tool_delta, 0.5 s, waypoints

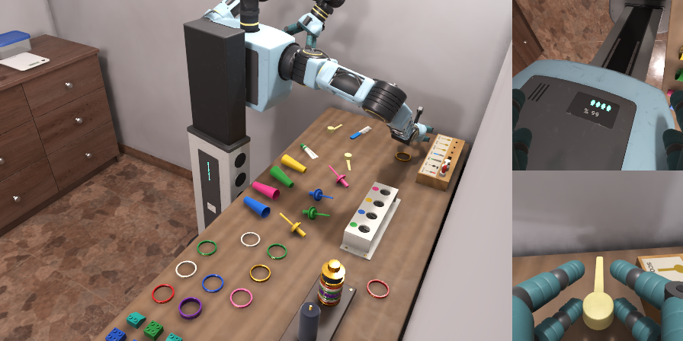R 618 809 1367, 55 39 74, 81 0 -59, 19, tips 19 -18 131, 19 18 131, -19 20 132, -19 -19 132. L 129 526 1439, -58 80 -13, 64 36 -67, 112, tips 19 66 131, 19 -66 131, -19 -66 131, -19 66 131. Base. Camera 1665, 0 59 81, 100 0 0

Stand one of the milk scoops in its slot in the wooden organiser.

R581512467495466538499t500500500i500500501m500489496r500510497 L500500500 B500500500
